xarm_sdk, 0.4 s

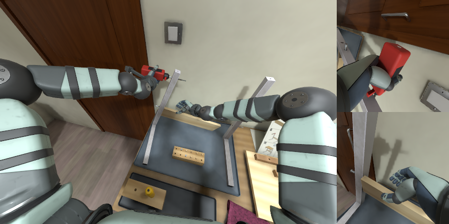R 602 -4 209, 9 73 -68, 100 -4 8, 40, tips 13 13 104, 18 66 105, 3 66 105, -10 66 102. L 657 110 429, 87 -34 35, -43 -20 88, 9, tips 18 -27 101, 19 -51 104, 4 -46 101, -10 -53 101. Base. Head 6 48. Camera 135 8 700, 67 6 -74, 10 -100 0
right.set_servo_cartesian([601.9, -3.5, 209.4, 173.2, -47.0, 92.6])
right.set_gripper_position(422)
right.move_thumb(12.6, 13.2, 104.4)
right.move_index(17.8, 65.6, 105.1)
right.move_middle(3.2, 66.0, 105.1)
right.move_ring(-10.4, 66.5, 102.2)
left.set_servo_cartesian([656.6, 110.2, 429.1, 68.2, -19.0, 75.9])
left.set_gripper_position(95)
left.move_thumb(18.5, -26.8, 100.6)
left.move_index(18.6, -51.0, 103.8)
left.move_middle(3.7, -45.7, 100.7)
left.move_ring(-9.6, -53.1, 100.6)
base.move(0.0, 0.0, 0.0)
head.move(5.5, 47.8)

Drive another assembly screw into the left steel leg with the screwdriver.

right.set_servo_cartesian([601.9, 4.7, 203.8, 173.2, -47.3, 92.8])
right.set_gripper_position(423)
right.move_thumb(12.8, 13.4, 104.2)
right.move_middle(3.2, 66.5, 105.3)
right.move_ring(-10.4, 65.8, 102.2)
left.set_servo_cartesian([656.6, 110.2, 429.8, 68.4, -18.9, 75.8])
left.set_gripper_position(0)
left.move_thumb(21.7, -61.8, 82.6)
left.move_index(15.1, -19.8, 88.7)
left.move_middle(3.9, -42.5, 99.6)
left.move_ring(-9.3, -47.5, 99.2)
